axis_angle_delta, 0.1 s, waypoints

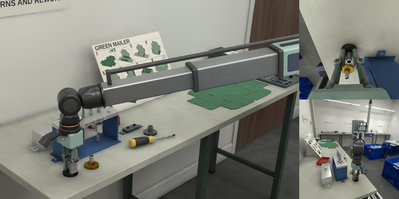R 872 -530 805, 0 1 -100, 0 -100 -1, 19. Camera 1678 520 1581, -69 -62 -38, -68 73 5

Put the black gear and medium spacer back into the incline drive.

position: 0.0 0.0 1.0; rotation: -0.14 -0.10 0.99 0.6; gripper: 1.6
